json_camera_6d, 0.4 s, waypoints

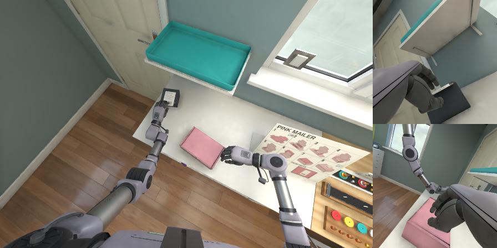R 204 191 677, -44 37 82, -80 -57 -18, 11, tips 15 34 125, 22 60 125, 5 60 125, -12 61 121, -31 62 109. L -132 -122 890, 30 -55 78, -8 80 59, 28, tips 15 -25 124, 22 -68 125, 5 -68 126, -13 -69 121, -33 -69 109. Base. Head 7 69. Camera 1644, 0 -36 -93
{"right": {"position": [0.204, 0.191, 0.677], "rotation": [-0.401, 0.737, -0.545, -0.804, -0.568, -0.177], "gripper": 0.011, "thumb": [0.015, 0.034, 0.125], "index": [0.022, 0.060, 0.125], "middle": [0.005, 0.060, 0.125], "ring": [-0.012, 0.061, 0.121], "little": [-0.031, 0.062, 0.109]}, "left": {"position": [-0.132, -0.122, 0.890], "rotation": [0.951, 0.240, -0.195, -0.081, 0.802, 0.592], "gripper": 0.028, "thumb": [0.015, -0.025, 0.124], "index": [0.022, -0.068, 0.125], "middle": [0.005, -0.068, 0.126], "ring": [-0.013, -0.069, 0.121], "little": [-0.033, -0.069, 0.109]}, "base": [0.000, 0.000, 0.000], "head": [0.121, 1.201]}

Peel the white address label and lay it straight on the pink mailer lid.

{"right": {"position": [0.204, 0.191, 0.677], "rotation": [-0.402, 0.736, -0.544, -0.803, -0.569, -0.176], "gripper": 0.012, "thumb": [0.015, 0.033, 0.125], "index": [0.022, 0.060, 0.125], "middle": [0.005, 0.060, 0.125], "ring": [-0.012, 0.061, 0.121], "little": [-0.031, 0.062, 0.109]}, "left": {"position": [-0.129, -0.133, 0.895], "rotation": [0.951, 0.239, -0.194, -0.082, 0.804, 0.589], "gripper": 0.028, "thumb": [0.015, -0.025, 0.124], "index": [0.022, -0.068, 0.125], "middle": [0.005, -0.069, 0.126], "ring": [-0.013, -0.068, 0.121], "little": [-0.033, -0.069, 0.109]}, "base": [0.000, 0.000, 0.000], "head": [0.122, 1.201]}
